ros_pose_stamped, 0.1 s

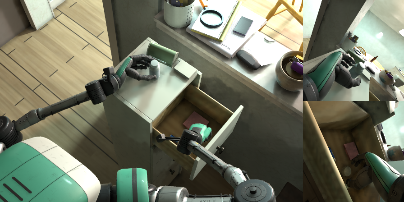R 294 -445 40, -16 -25 -96, 94 -33 -7, 52, tips 15 13 124, 24 80 126, 6 80 125, -10 40 66, -21 39 60. L 503 -286 249, 0 -96 -27, -100 0 0, 51, tips 15 -13 124, 21 -80 126, 4 -79 125, -12 -78 122, -27 -80 109. Camera -207 -237 1274, 49 -3 -87, -7 -100 0
right_pose: {position: {x: 0.2938, y: -0.4454, z: 0.0397}, orientation: {x: 0.803, y: 0.577, z: -0.139, w: 0.053}}
right_gripper: {position: 0.0519}
right_thumb: {thumb_x: 0.0152, thumb_y: 0.0133, thumb_z: 0.1239}
right_index: {index_x: 0.0237, index_y: 0.0801, index_z: 0.1257}
right_middle: {middle_x: 0.0060, middle_y: 0.0805, middle_z: 0.1248}
right_ring: {ring_x: -0.0100, ring_y: 0.0405, ring_z: 0.0662}
right_little: {little_x: -0.0215, little_y: 0.0395, little_z: 0.0597}
left_pose: {position: {x: 0.5025, y: -0.2864, z: 0.2489}, orientation: {x: 0.565, y: -0.564, z: 0.426, w: 0.425}}
left_gripper: {position: 0.0510}
left_thumb: {thumb_x: 0.0152, thumb_y: -0.0133, thumb_z: 0.1243}
left_index: {index_x: 0.0210, index_y: -0.0798, index_z: 0.1256}
left_middle: {middle_x: 0.0041, middle_y: -0.0788, middle_z: 0.1252}
left_ring: {ring_x: -0.0124, ring_y: -0.0780, ring_z: 0.1217}
left_little: {little_x: -0.0274, little_y: -0.0801, little_z: 0.1094}

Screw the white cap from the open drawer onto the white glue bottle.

right_pose: {position: {x: 0.2937, y: -0.4426, z: 0.0329}, orientation: {x: 0.803, y: 0.577, z: -0.138, w: 0.054}}
right_gripper: {position: 0.0522}
right_thumb: {thumb_x: 0.0151, thumb_y: 0.0128, thumb_z: 0.1238}
right_middle: {middle_x: 0.0059, middle_y: 0.0803, middle_z: 0.1247}
right_ring: {ring_x: -0.0101, ring_y: 0.0406, ring_z: 0.0657}
right_little: {little_x: -0.0213, little_y: 0.0395, little_z: 0.0592}
left_pose: {position: {x: 0.5021, y: -0.2924, z: 0.2460}, orientation: {x: 0.565, y: -0.563, z: 0.427, w: 0.425}}
left_gripper: {position: 0.0351}
left_thumb: {thumb_x: 0.0157, thumb_y: -0.0312, thumb_z: 0.1218}
left_index: {index_x: 0.0210, index_y: -0.0716, index_z: 0.1243}
left_middle: {middle_x: 0.0041, middle_y: -0.0759, middle_z: 0.1247}
left_ring: {ring_x: -0.0124, ring_y: -0.0762, ring_z: 0.1216}
left_little: {little_x: -0.0274, little_y: -0.0788, little_z: 0.1094}
